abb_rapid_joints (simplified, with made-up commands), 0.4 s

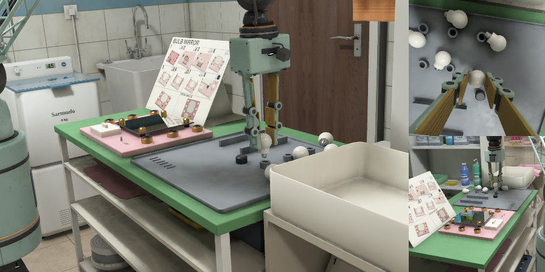R joints 49 40 94 0 46 -139, 567 -626 83, 0 -1 -100, -100 0 0, 37. Torso joints 51. Base. Camera -170 -1557 430, 50 82 -27, 84 -54 -7
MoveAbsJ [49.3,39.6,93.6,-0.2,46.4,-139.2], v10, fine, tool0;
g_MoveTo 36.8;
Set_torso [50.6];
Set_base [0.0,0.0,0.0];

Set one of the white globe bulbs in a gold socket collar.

MoveAbsJ [46.0,34.3,99.0,-0.1,46.6,-144.2], v200, fine, tool0;
g_MoveTo 29.2;
Set_base [0.0,0.1,0.0];
